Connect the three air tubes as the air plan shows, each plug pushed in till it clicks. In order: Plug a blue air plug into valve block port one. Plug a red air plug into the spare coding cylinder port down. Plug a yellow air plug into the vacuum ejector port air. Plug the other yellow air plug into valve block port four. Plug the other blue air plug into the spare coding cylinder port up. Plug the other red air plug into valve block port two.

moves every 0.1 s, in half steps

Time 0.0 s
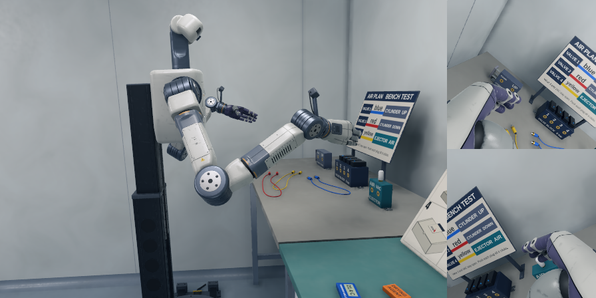C510 R594542520521531593597503477096t515488623i521606624m504606625r487607622l472604602e489569467 L531536678556534424422489438096t515512623i521394624m504394625r487393622l472396602e437577666

hold
B500500497
B500499490
B500498481
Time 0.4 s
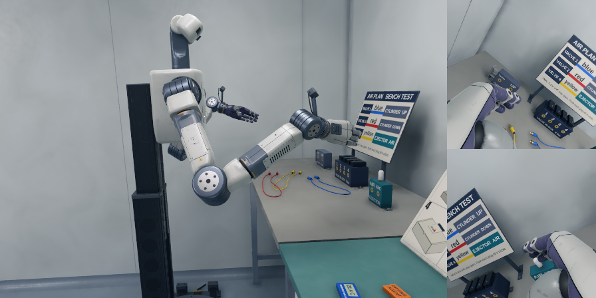C510 R593541517523531592597503475096t515488623i521606624m504606625r487607622l472604602e488569466 L533536676554534423421489439096t515512623i521394624m504394625r487393622l472396602e438577666

B500498471
B500497462
B500496454
B501495446
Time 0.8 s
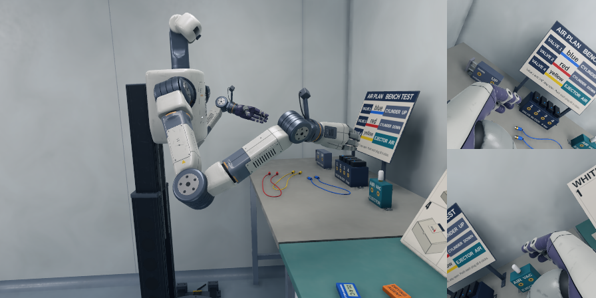C510 R585541498534531589593503463096t515488623i521606624m504606625r487607622l472604602e476569461 L545536663544534417414489450096t515512623i521394624m504394625r487393622l472396602e448577665

B501495439
B501494433
B501494428
B501493423
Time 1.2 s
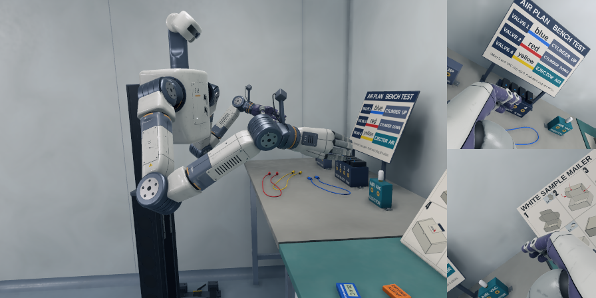C510 R567542467552531579583503444096t515488623i521606624m504606625r487607622l472604602e453569455 L562536637526534410406489469096t515512623i521394624m504394625r487393622l472396602e467577660

B502493421
B503494420
B504494421
B504494420
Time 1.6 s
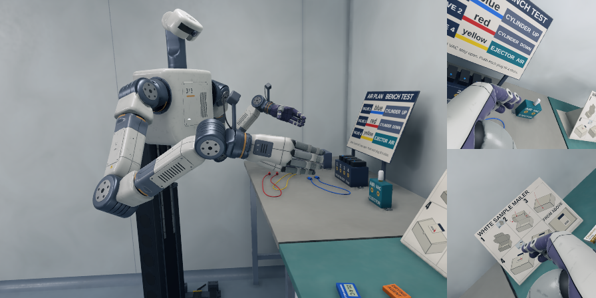C510 R539542438570531564567503426096t515488623i521606624m504606625r487607622l472604602e426569453 L576536604503534406401489493096t515512623i521394624m504394625r487393622l472396602e489577649

B503494423
B503494426
B504495430
B505496436
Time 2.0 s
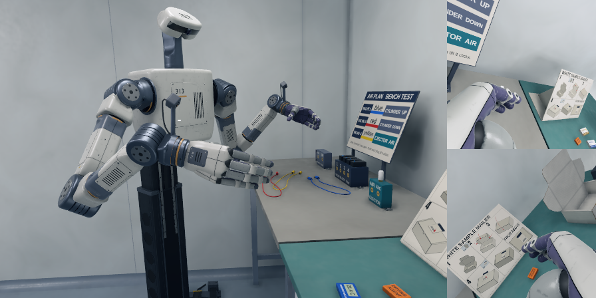C510 R508541418582531548549503413096t515488623i521606624m504606625r487607622l472604602e401569458 L581536571482534408402489515096t515512623i521394624m504394625r487393622l472396602e507577635

B504497442
B503497448
B502498457
B502498465
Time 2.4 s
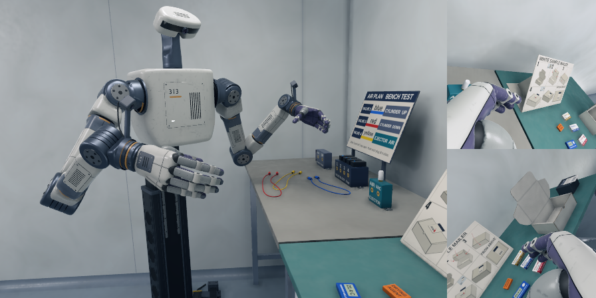C510 R488542409588531536537503407096t515488623i521606624m504606625r487607622l472604602e385569464 L581536551470534411405489528096t515512623i521394624m504394625r487393622l472396602e517577622

B502499475
B501500484
hold
hold
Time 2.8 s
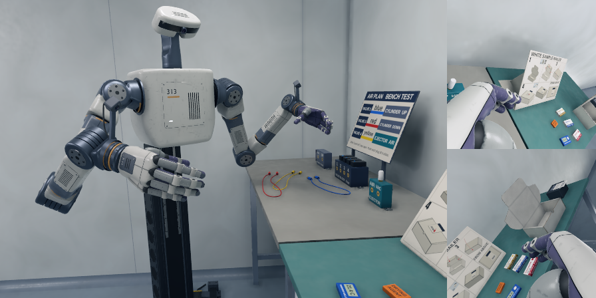C510 R481542407590531531532503405096t515488623i521606624m504606625r487607622l472604602e380569467 L581536544465534412406489533096t515512623i521394624m504394625r487393622l472396602e521577618

hold
hold
hold
hold
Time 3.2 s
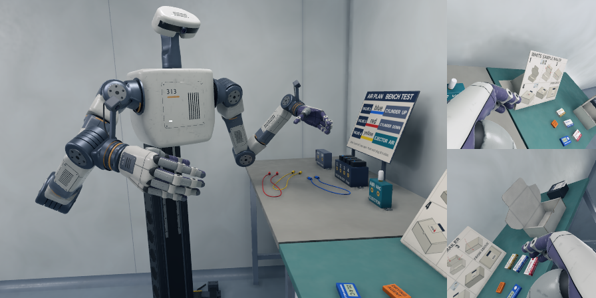C510 R481542407590531531532503405096t515488623i521606624m504606625r487607622l472604602e380569467 L581536544466534412406489532096t515512623i521394624m504394625r487393622l472396602e520577618

Li499500500m500507500r500502500
Li497500500m500533494r500520501l501508504
Li495500500m501556473r501552487l503537506
Li495500500m502551457r502563458l507561486
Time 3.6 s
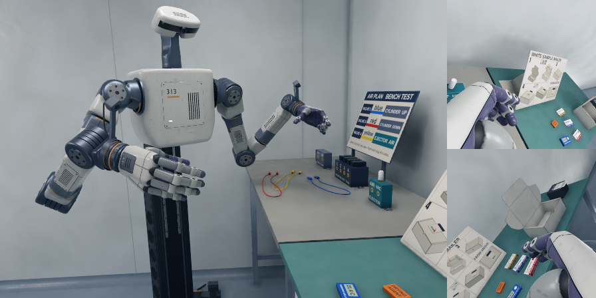C510 R481541407590531531532503405096t515488623i521606624m504606625r487607622l472604602e380569467 L581536544466534412406489533086t515512623i518395624m504428618r488417622l473408608e520577618

Lm502529460r502543447l506554461
Lr502515460l505528455
Lm501503491r501501486l501504473
Lm500500494r500500498l500500491
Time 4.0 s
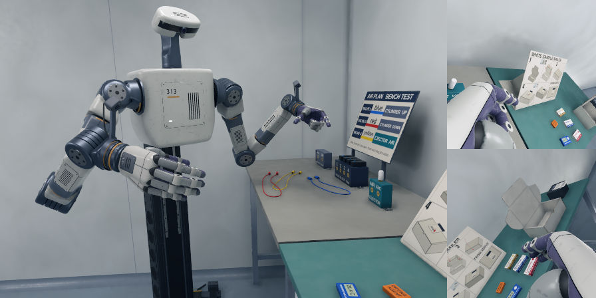C510 R481541407590531531532503405096t515488623i521606624m504606625r487607622l472604602e380569467 L581536544466534412406489533071t515512623i515395624m506457578r490460570l479461564e520577618

Lr500500498
Lr500499497l500500498
Lr500500498
Lr500500498l500500498
Ll500500498e504514474
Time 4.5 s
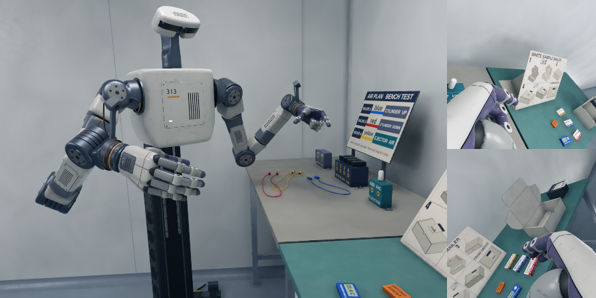C510 R481542407590531531532503405096t515488623i521606624m504606625r487607622l472604602e380569467 L581536544466534412406489533072t515512623i515395624m506456574r490460567l479461562e520577618

Le511526443
Le516532426
Le516528422
Le519524418
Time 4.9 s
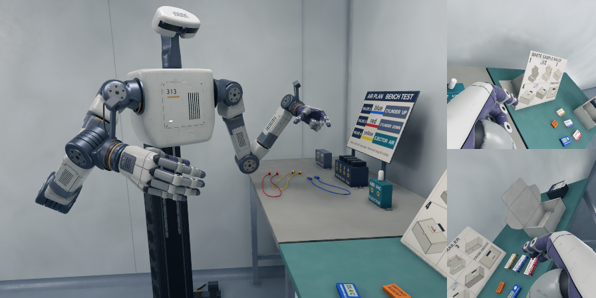C510 R481542407590531531532503405096t515488623i521606624m504606625r487607622l472604602e380569467 L581536544466534412406489532072t515512623i515395624m506456574r490460566l478461560e523582605

Le521518419
L507502504500498502500t500492502i500514502e517512438
L526508510501488506500t500488501i500517498e510504476
L547516517502478511500t500489501i500515496
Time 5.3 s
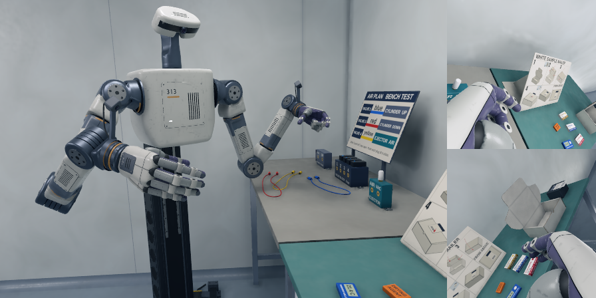C510 R481542407590531531532503405096t515488623i521606624m504606625r487607622l472604602e380569467 L584537545469533411405486528055t515503625i515410624m506456574r490460566l478461560e526585593

L566520526503470515500t500490498i500513485
L575524530504464517500t500491493i501512485
L577526533504462517500t500488486i501511488
L576526534504460517500t500489484i501510495
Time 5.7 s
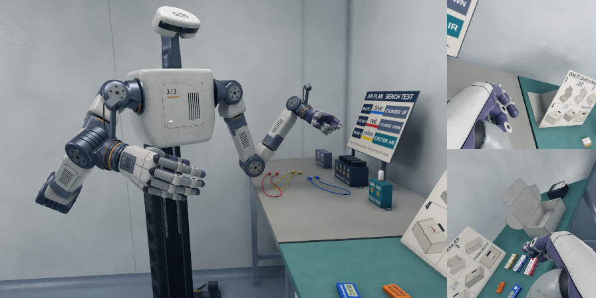C510 R481541407590531531532503405096t515488623i521606624m504606625r487607622l472604602e380569467 L597541550485532407403476508037t516491618i516424608m506456574r490460566l478461560e528584595

L573526538502460519500t501488488i501506499
L570526541502460519500t501488494i500505500
L566526544502462517500t500496500i500501500
L563524546504462517500t500499499i501505499m500500499r500500499l501500498
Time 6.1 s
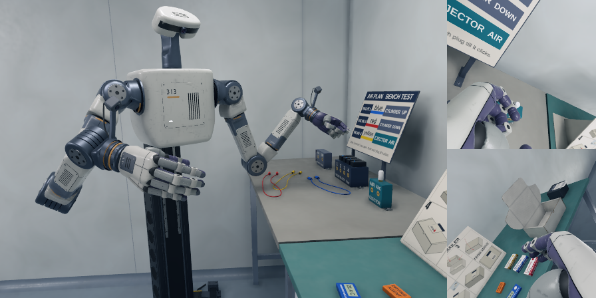C510 R481541407590531531532503405096t515488623i521606624m504606625r487607622l472604602e380569467 L614547560508533406410463479020t516479607i517430607m506456574r490460566l478461560e530583596

L561524547504462519500t500499500i500501500m500500501r500500501l501500499
L558522549504460519500m500500501r500500501
L554522552502460517500t501496500m500500501r500500501
L547522552502462517500t500498499i500503499m500500499r500500499
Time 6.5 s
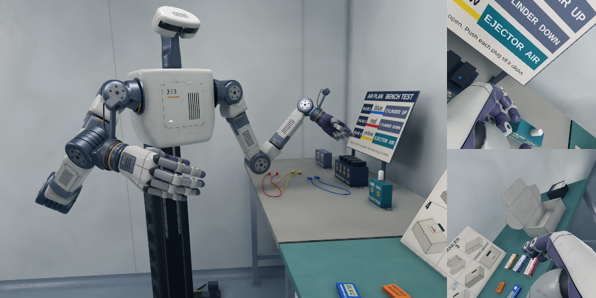C510 R481542407590531531532503405096t515488623i521606624m504606625r487607622l472604602e380569467 L626552570528537411424452456017t517476607i517432607m506456574r490460566l479461559e534581596

L544520556504462517500t500500499i500500501m500500499r500500499
L542518557504462519500t500499500i500499500m500501500
L538516556504460519500m500500501
L534516557502462519500
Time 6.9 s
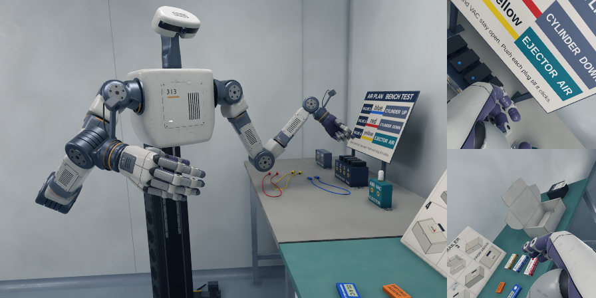C510 R481541407590531531532503405096t515488623i521606624m504606625r487607622l472604602e380569467 L635555582545544422445445437016t517475606i517431607m506457574r490460566l479461559e539579597

L528516556502462517500
L524512557504462517500
L520512556504462519500
L517510558504462519500
